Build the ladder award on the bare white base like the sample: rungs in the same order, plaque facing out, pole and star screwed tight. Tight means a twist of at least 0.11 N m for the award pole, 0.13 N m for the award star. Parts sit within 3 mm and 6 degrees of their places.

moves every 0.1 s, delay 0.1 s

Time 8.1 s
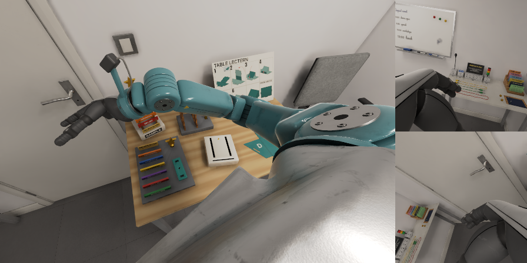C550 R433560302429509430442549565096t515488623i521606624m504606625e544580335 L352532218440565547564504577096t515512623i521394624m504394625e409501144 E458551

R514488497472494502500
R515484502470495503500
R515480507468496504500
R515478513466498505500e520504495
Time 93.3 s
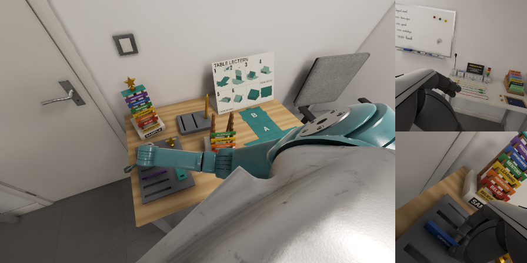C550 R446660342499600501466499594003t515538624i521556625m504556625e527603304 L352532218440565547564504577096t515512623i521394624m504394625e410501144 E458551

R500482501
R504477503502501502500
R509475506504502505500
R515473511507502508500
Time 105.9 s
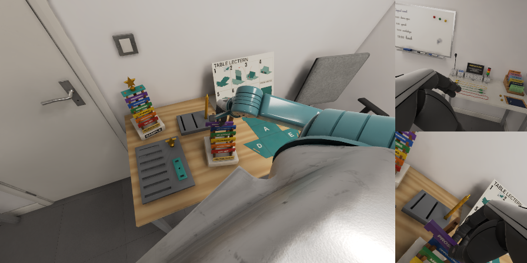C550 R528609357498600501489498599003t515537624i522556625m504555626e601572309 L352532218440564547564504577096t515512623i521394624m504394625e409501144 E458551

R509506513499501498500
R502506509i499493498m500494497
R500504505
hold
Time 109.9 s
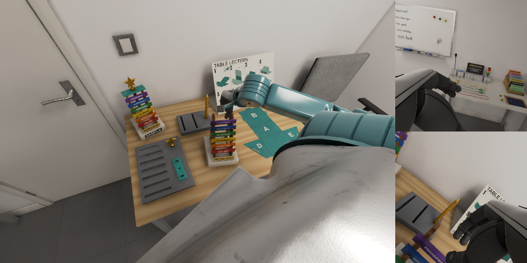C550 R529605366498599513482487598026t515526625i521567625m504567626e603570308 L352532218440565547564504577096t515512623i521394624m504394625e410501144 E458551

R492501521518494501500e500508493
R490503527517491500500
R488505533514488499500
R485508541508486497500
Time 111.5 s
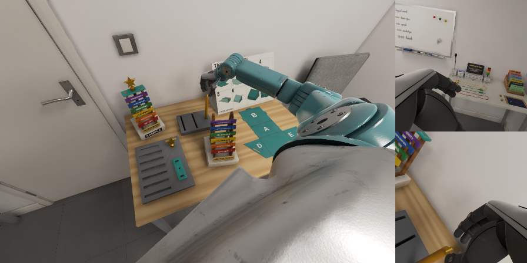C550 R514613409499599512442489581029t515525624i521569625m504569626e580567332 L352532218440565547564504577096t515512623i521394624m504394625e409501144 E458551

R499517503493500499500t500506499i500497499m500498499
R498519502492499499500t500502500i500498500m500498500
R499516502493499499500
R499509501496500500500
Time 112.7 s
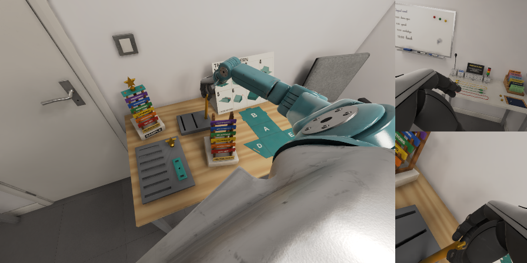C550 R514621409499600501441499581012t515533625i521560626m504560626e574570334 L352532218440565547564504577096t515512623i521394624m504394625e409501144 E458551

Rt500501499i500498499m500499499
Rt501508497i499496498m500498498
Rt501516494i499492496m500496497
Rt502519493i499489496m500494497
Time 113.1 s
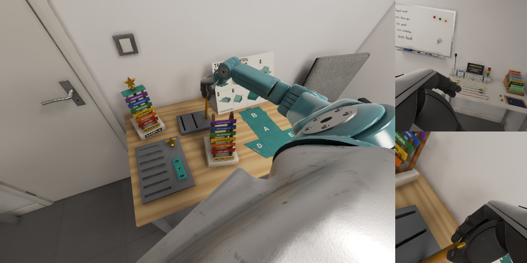C550 R514621409499600501441499581009t515534624i521557625m504558625e574570334 L352532218440565547564504577096t515512623i521394624m504394625e409501144 E458551

Rt501515495i499491497
Rt501511496i499493497m500495498
hold
hold
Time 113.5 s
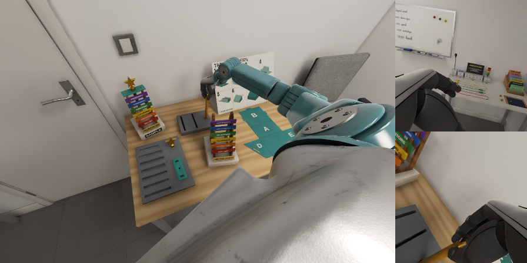C550 R514621409499600501441499581008t515535624i521557625m504558625e574570334 L352532218440565547564504577096t515512623i521394624m504394625e409501144 E458551

Rt501512497
hold
R500499501
hold
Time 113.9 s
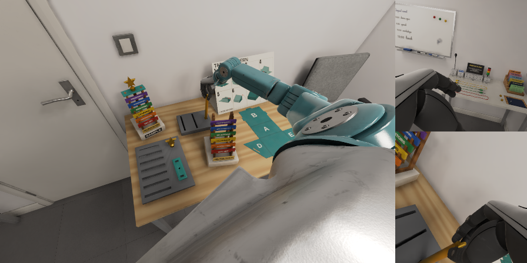C550 R514621409499600501441499581008t515535624i521557625m504558625e574570334 L352532218440565547564504577096t515512623i521394624m504394625e409501144 E458551

hold
hold
R500491500
R500482500
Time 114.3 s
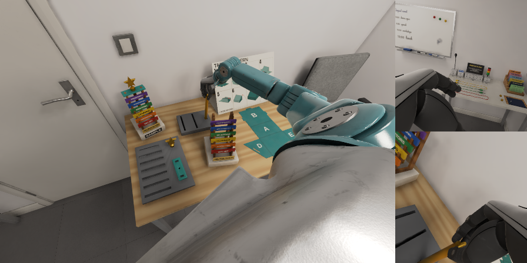C550 R514620409499600501441499581008t515535624i521557625m504558625e574570334 L352532218440565547564504577096t515512623i521394624m504394625e409501144 E458551

R501476499501500500500
R501477497503500500500t500513496i500492498
R503483492508500502500t500514495i500491497
R505490486513500503500t500516494i500489496m501494497
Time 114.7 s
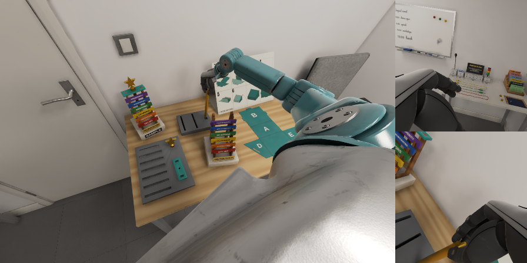C550 R515611408499600506441494581007t515535624i521557625m504558625e580566333 L352532218440565547564504577096t515512623i521394624m504394625e410501144 E458551

R506494480516499504500t501517494
R506495476517497504500
R507497471514494502500m500493497e531473486
R508499468510491500500e526458492
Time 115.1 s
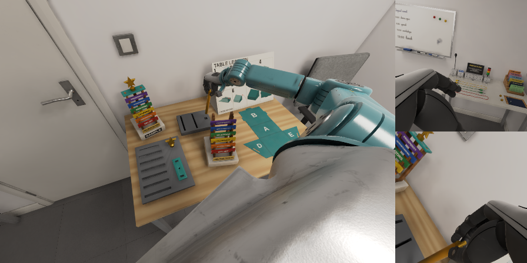C550 R517609399494595529439473574007t515536624i522557625m504558625e594558326 L352532218440565547564504577096t515512623i521394624m504394625e409501144 E458551

R509500468503490498500e514434505
R508501468495490496500e495416513
R510501469489492495500e484423513
R516500473484496495500e482435506
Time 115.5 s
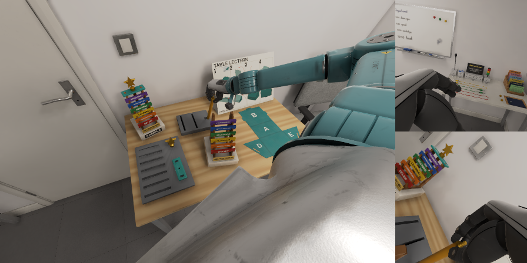C550 R520609385494597525427478565007t515536624i522557625m504558626e595528329 L352532218440564547564504577096t515512623i521394624m504394625e410501144 E458551

R518498477482499496500e478444503
R517497478484500496500
R513498479488500497500
R508499482493500498500
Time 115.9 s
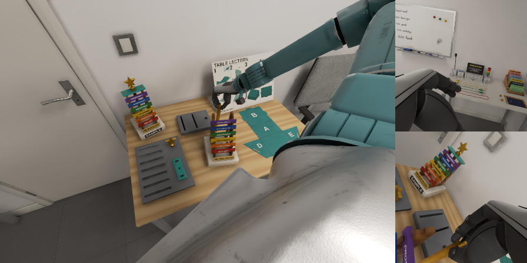C550 R527608374499600503426497567007t514536624i522557625m504558626e587509329 L352532218440565547564504577096t515512623i521394624m504394625e410501144 E458551

R504501486
R502501488
R501501490499500500500
R501501493
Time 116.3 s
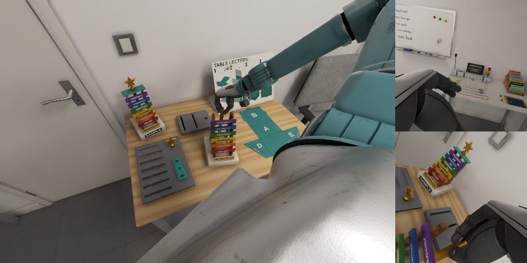C550 R528609369499600500426499567007t514536624i522557625m504558626e589508328 L352532218440565547564504577096t515512623i521394624m504394625e409501144 E458551

hold
R501500498
hold
R500500499
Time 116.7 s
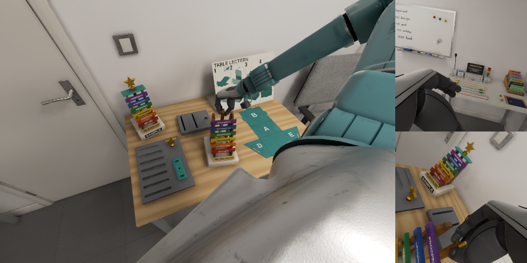C550 R529609368499600500426500567007t514536624i522557625m504558626e589508327 L352532218440565547564504577096t515512623i521394624m504394625e410501144 E458551

hold
hold
hold
R499500501
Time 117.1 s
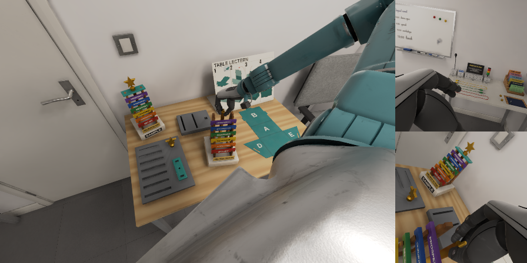C550 R528609368499600500426500567007t514536624i522557625m504558626e590508327 L352532218440565547564504577096t515512623i521394624m504394625e410501144 E458551

R498501502t503516494m501492496
R498501503
R499501503
R499500502
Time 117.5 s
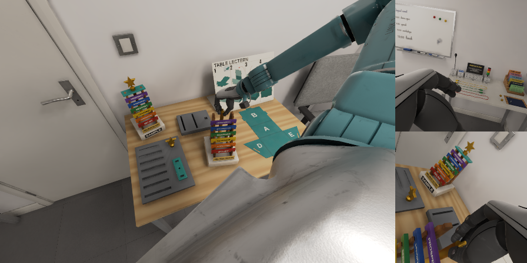C550 R528610369499600500426500567007t515536624i522557625m504558625e589509328 L352532218440565547564504577096t515512623i521394624m504394625e410501144 E458551

hold
hold
R500500499
R500500498
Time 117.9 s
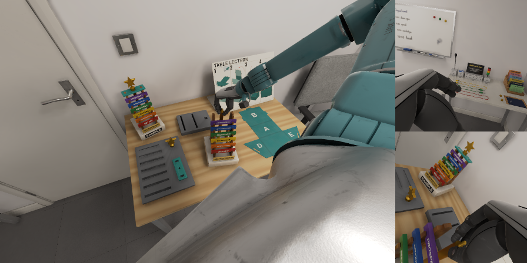C550 R528610369499600500426500567007t515536624i522557625m504558625e589509328 L352532218440565547564504577096t515512623i521394624m504394625e410501144 E458551

hold
R500500499
hold
hold
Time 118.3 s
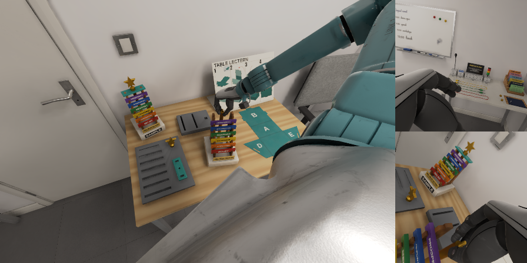C550 R528610368499600500426500567007t515536624i522557625m504558625e589509328 L352532218440565547564504577096t515512623i521394624m504394625e410501144 E458551

R501499500
hold
R501500501
R500501501
R500502500
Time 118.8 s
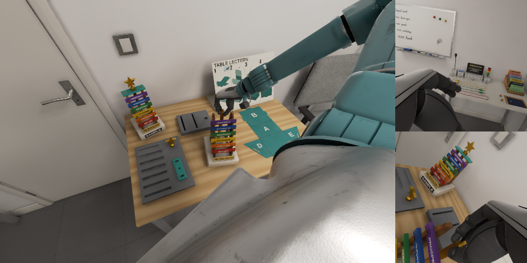C550 R528610368499600500426500567007t515536624i522557625m504558625e589509328 L352532218440565547564504577096t515512623i521394624m504394625e410501144 E458551

R500502500
R500502499
R500502499
hold
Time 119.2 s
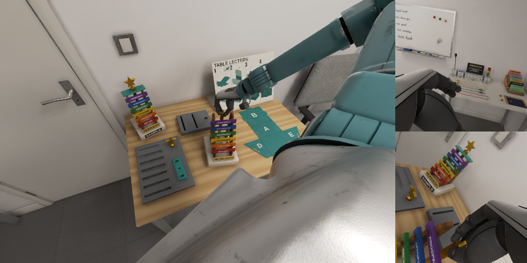C550 R528611368499600500426500567007t515536624i522557625m504558625e590510328 L352532218440565547564504577096t515512623i521394624m504394625e410501144 E458551

R501501498
R501501498
R501502499
hold
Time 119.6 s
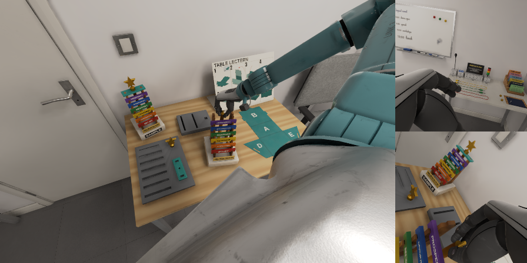C550 R528611368499600500426499567007t515536624i522557625m504558625e590511328 L352532218440565547564504577096t515512623i521394624m504394625e410501144 E458551

hold
hold
R500500500500508500500
R500501500500517500500t502515495m500494498
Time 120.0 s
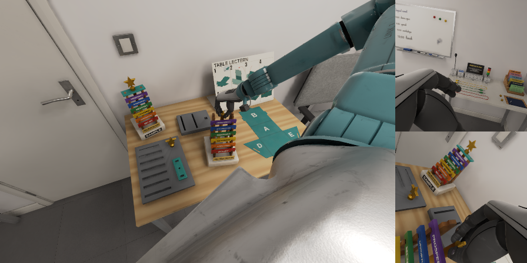C550 R528612367499600500426500568007t516535624i522556625m504557625e591512328 L352532218440565547564504577096t515512623i521394624m504394625e410501144 E458551

R500501500500525500500
R500501500500530500500t502514495i498492497
R500501500500533500500e506529503
R499501501500533500500
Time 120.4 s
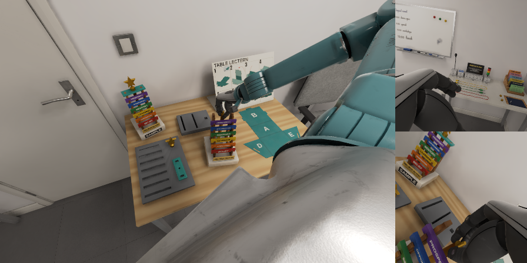C550 R528612367499600500457499590007t516535624i521557625m504557625e595522328 L352532218440565547564504577096t515512623i521394624m504394625e410501144 E458551

R500501501500533500500
R501501501500533500500
R501501501500533499500
R501501501499533499500t501514495
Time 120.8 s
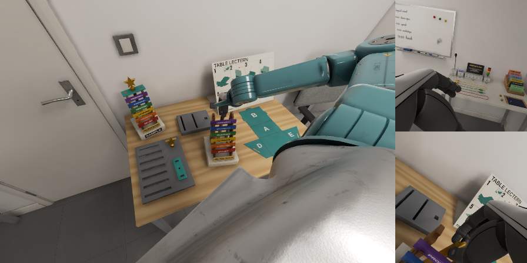C550 R528612368499600501505499600007t516535624i521557625m504557625e597551326 L352532218440565547564504577096t515512623i521394624m504394625e409501144 E458551

R500501501499532499500
R500501500500532499500
R500501500500529500500e471530504
R499501500500526500500e477503514
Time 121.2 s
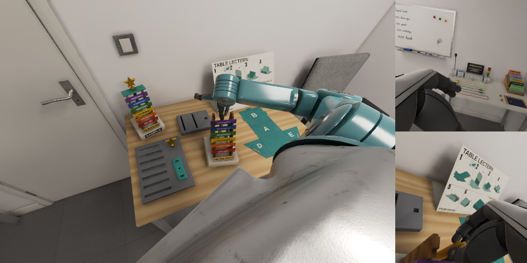C550 R528612368499600500550500586007t515535624i521557625m504557625e585572327 L352532218440565547564504577096t515512623i521394624m504394625e410501144 E458551

R499501500500524499500e483475525
R500501500500524499500e485462528
R501501500500524500500t501512496m501494497e486464523
R502501500499523501500e486472517
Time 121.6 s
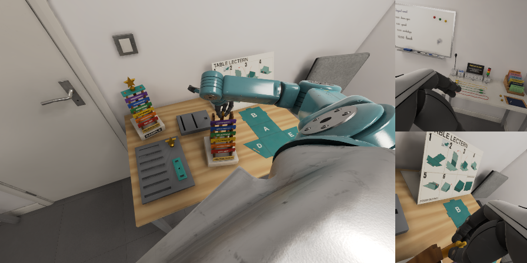C550 R528612368500600501578499563007t515535624i521557625m504558625e578560337 L352532218440564547564504577096t515512623i521394624m504394625e409501144 E458551

R502500500499521501500e486478513
R501500500500515500500
R501500500500507500500
hold
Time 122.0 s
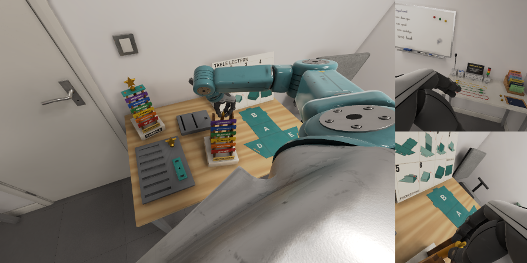C550 R528612368500600501591500541007t515535624i521557625m504558625e574554340 L352532218440565547564504577096t515512623i521394624m504394625e410501144 E458551

hold
Ri500493497
R500501500t501506498i500497499m500497499
R500501500500498500500t500499500i500501500m500501500e500496501
R499501500500487500500
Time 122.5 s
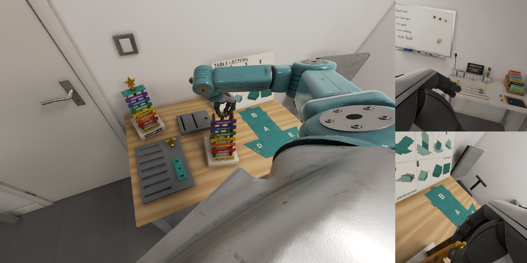C550 R528612368500600500591500541009t515534624i521557625m504558625e574554341 L352532218440565547564504577096t515512623i521394624m504394625e410501144 E458551

R499501500500473500500t500499500i499502500m500502500
R500500499500459500500t500498500i500502500m500502500
R500500499500450500500t500497500i500502500m500503500
R500500498500446500500i500502500
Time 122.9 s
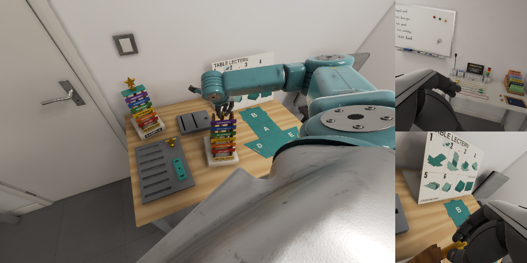C550 R528612368500600500556500583014t515531624i521560625m504561625e584548336 L352532218440565547564504577096t515512623i521394624m504394625e410501144 E458551

R500500498500445500500t500499500i500502500m500502500
R500499499500445501500i500502500
R500499499500445501500i500502500m500501500
R501500499500448500500
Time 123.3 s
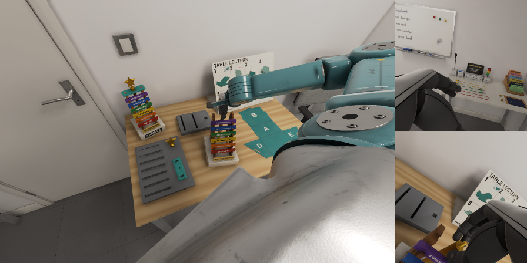C550 R528612367500600500478500598017t515530624i521562625m504563625e599537325 L352532218440564547564504577096t515512623i521394624m504394625e409501144 E458551

R502500499500452500500
R501500500500460501500
R501499501500469502500e502488496
R501499501500474501500
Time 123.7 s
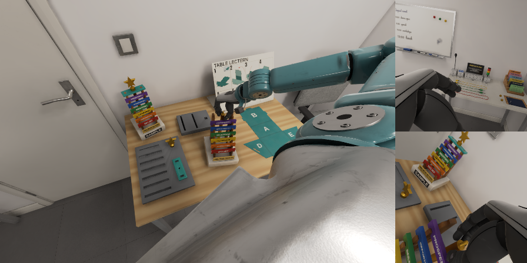C550 R528612367500600500427500568018t515530624i521563625m504563625e603530321 L352532218440565547564504577096t515512623i521394624m504394625e409501144 E458551

R501500501500475500500e497493503
R501500502500475500500
R501500501500475500500
R500500500500474500500
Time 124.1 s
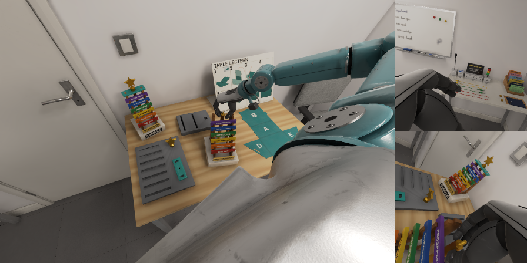C550 R529613367500600500407500538018t515530624i521563625m504563625e602530322 L352532218440564547564504577096t515512623i521394624m504394625e409501144 E458551

R499500499500473500500
R499499499500472500500
R500500499500470500500
R500500500500470500500t500502500i500498500m500497500
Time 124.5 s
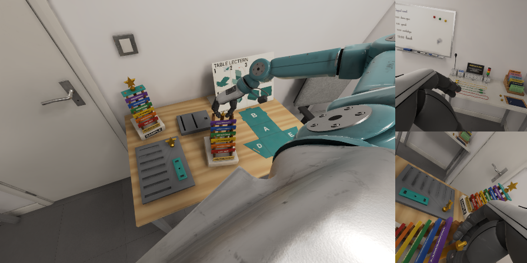C550 R529613367500600500400500497018t515530624i521563625m504563625e599536326 L352532218440565547564504577096t515512623i521394624m504394625e409501144 E458551

R500500501500480500500t500504500i500496500m500495500
R500500500500495500500
R500500500500513500500t500503500i500497500m500497500
R500500499500525500500i500499500m500499500
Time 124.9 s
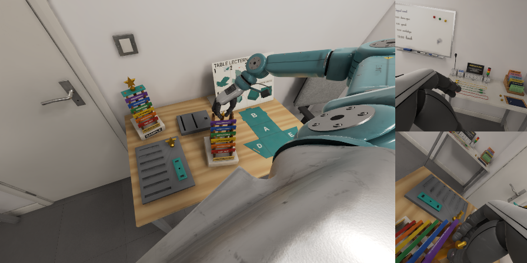C550 R529613367500600500401500488011t515533624i521560625m504559626e598537327 L352532218440565547564504577096t515512623i521394624m504394625e409501144 E458551

R500500499500529500500t501507498i500496499m500498499
R500500500500528500500t502512496i500493497m500496498
R500501500500527500500t502510497i500495498
R500500500500527500500t501508498m500495498
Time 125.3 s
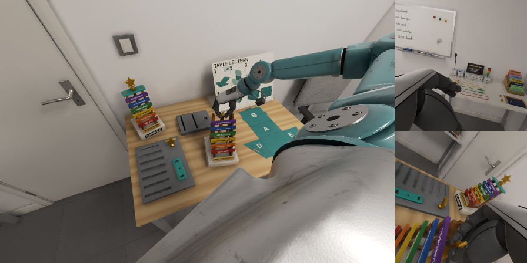C550 R529613367500600500404500529008t515535624i521558625m504559625e602531323 L352532218440565547564504577096t515512623i521394624m504394625e409501144 E458551

R500500500500526500500
R499500500500525500500t501508498i499494499
R499500500500524500500i499495499e503502497
R500500501500524500500
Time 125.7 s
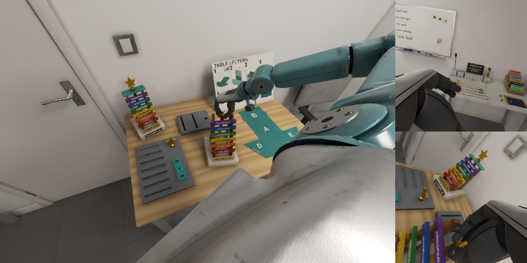C550 R528613367500600500421500561008t515535624i521558625m504559625e602529322 L352532218440565547564504577096t515512623i521394624m504394625e409501144 E458551

R500500501500528500500t501511497i500493498m501494498e501512500
R500500501500537500500t501509497i500494498
R499500501500544501500t501509497
R499500502500549501500t502511496i499493497
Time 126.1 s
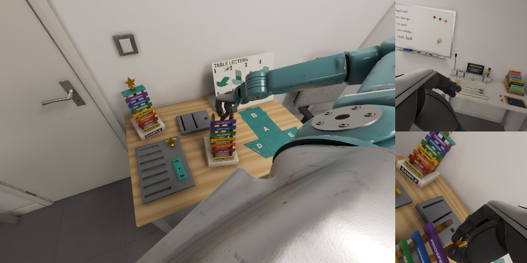C550 R528613367500600500461500592008t515535624i521558625m504559626e601534323 L352532218440564547564504577096t515512623i521394624m504394625e409501144 E458551

R500500502500553500500t502512496m500493497
R500500502500555500500m500494497
R500500502500556500500e460530527
R500500501500556499500
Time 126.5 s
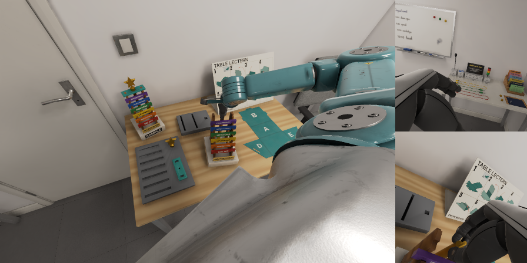C550 R528613368499600500538500592007t515535624i521557625m504558625e589546333 L352532218440565547564504577096t515512623i521394624m504394625e409501144 E458551

R501499501500555499500
R501499501499547499500
R501499500499537499500t501510497i500495498m500496498e475510510
R501499500500523500500t500504499i500498499m500498499
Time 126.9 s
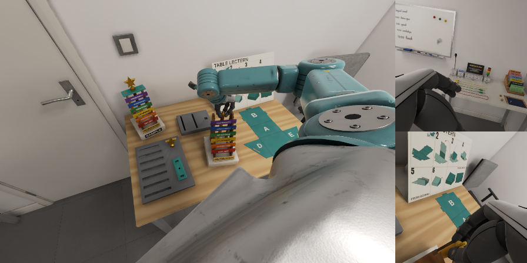C550 R528612368500600500588500547008t515535624i521557625m504558625e575554340 L352532218440565547564504577096t515512623i521394624m504394625e410501144 E458551

R500499500500508500500t500499500i500501500m500501500
R500500500500489500500t500499500m500501500
R500500499500473500500t500498500i500502500m500502500
R500500499500460500500t500498500i500502500m500502500
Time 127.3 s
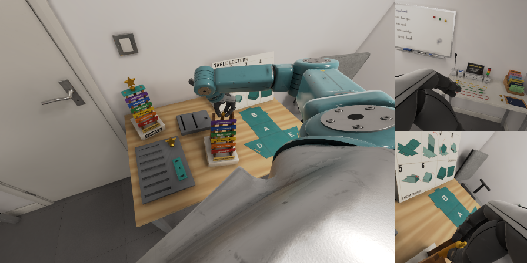C550 R528612368500600500583500556012t515533624i521559625m504560625e577552339 L352532218440565547564504577096t515512623i521394624m504394625e410501144 E458551

R500500499500450500500i500502500m500502500
R500500498500446500500
R500500498500445500500m500501500
R500500498500444500500m500502500
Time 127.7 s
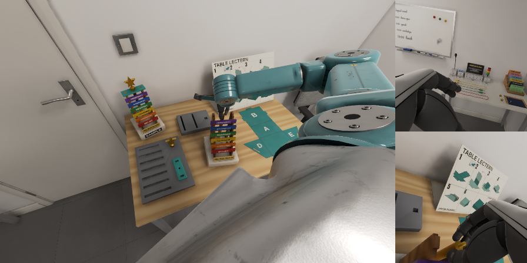C550 R528612368500600500521500598015t515531624i521561625m504562625e592544331 L352532218440565547564504577096t515512623i521394624m504394625e410501144 E458551

R500500498500445501500i500501500
R501500499500448501500t500499500i500502500
R501500499499452501500
R501500500499458501500
